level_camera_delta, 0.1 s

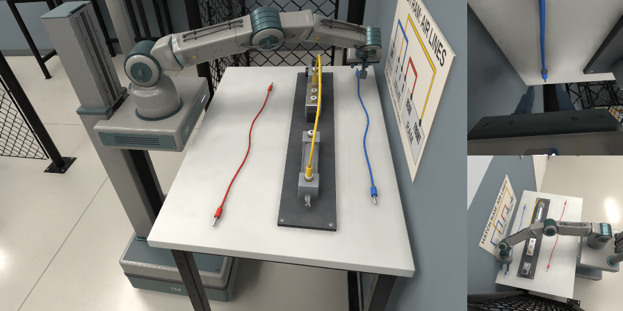R 411 632 1216, 14 72 68, -98 1 19, 41. Base. Camera 1542, -7 64 76, 99 11 0

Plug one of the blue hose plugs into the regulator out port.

R500501502500500500500 B500500500
